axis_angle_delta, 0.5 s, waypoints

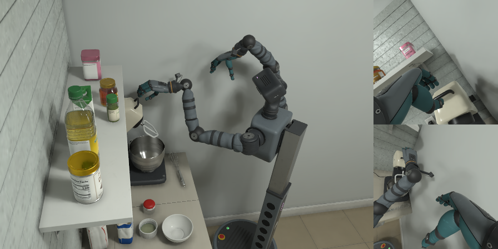R 320 54 641, 0 0 -100, 100 0 0, 96, tips 15 -12 123, 21 106 124, 4 106 125, -13 107 122, -28 104 102. L 617 307 522, 54 42 -73, -53 -50 -68, 35, tips 15 -22 125, 21 -72 126, 4 -72 125, -12 -72 122, -27 -74 109. Camera -338 1407 1422, 43 -68 -59, -82 -56 6

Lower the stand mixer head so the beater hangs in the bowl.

right position: 0.0 0.0 0.0; rotation: 0.77 -0.64 -0.01 0.1
left position: 1.3 1.0 -1.7; gripper: 2.6; thumb: 0.0 -0.5 0.0; index: 0.0 0.2 0.0; middle: 0.0 0.1 0.0; ring: 0.0 0.2 0.0; little: 0.0 0.2 0.0
